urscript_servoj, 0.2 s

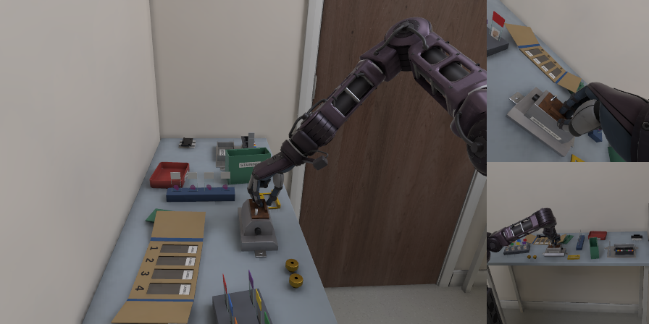R joints -5 115 -29 122 40 -18 74, 406 -383 79, 7 1 -100, 100 0 7, 8, tips 13 29 104, 20 49 106, 5 49 105, -8 34 55, -18 33 50. Torso joints 635. Base. Camera 510 280 476, -7 -91 -41, -100 7 3
servoj([-0.0879, 2.0094, -0.5118, 2.1238, 0.6915, -0.3122, 1.2922])
rq_move(230)
set_thumb([0.013, 0.029, 0.104])
set_index([0.020, 0.049, 0.106])
set_middle([0.005, 0.049, 0.105])
set_ring([-0.008, 0.034, 0.055])
set_little([-0.018, 0.033, 0.050])
set_torso([0.635])
set_base([0.000, 0.000, 0.0000])

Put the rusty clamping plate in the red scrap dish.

servoj([-0.1019, 1.9981, -0.5055, 2.1176, 0.6703, -0.3145, 1.3052])
rq_move(254)
set_thumb([0.013, 0.032, 0.104])
set_index([0.020, 0.043, 0.106])
set_middle([0.005, 0.044, 0.105])
set_ring([-0.009, 0.034, 0.055])
set_little([-0.018, 0.033, 0.049])
